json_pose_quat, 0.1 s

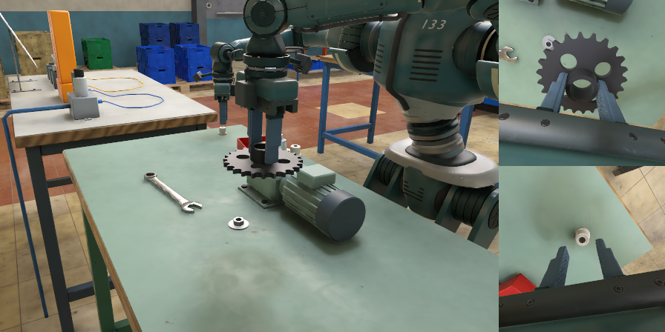R 311 -533 54, 0 0 -100, -51 -86 0, 40. L 554 112 184, 1 0 -100, 0 100 0, 42. Base. Camera 885 651 405, -46 -81 -37, -87 49 1
{"right": {"position": [0.311, -0.533, 0.054], "rotation": [0.002, 0.965, -0.264, -0.002], "gripper": 0.040}, "left": {"position": [0.554, 0.112, 0.184], "rotation": [0.007, 0.002, 1.000, -0.002], "gripper": 0.042}, "base": [0.000, 0.000, 0.000]}

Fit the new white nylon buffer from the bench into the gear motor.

{"right": {"position": [0.314, -0.537, 0.031], "rotation": [0.002, 0.965, -0.264, 0.000]}, "left": {"position": [0.554, 0.112, 0.186], "gripper": 0.032}}
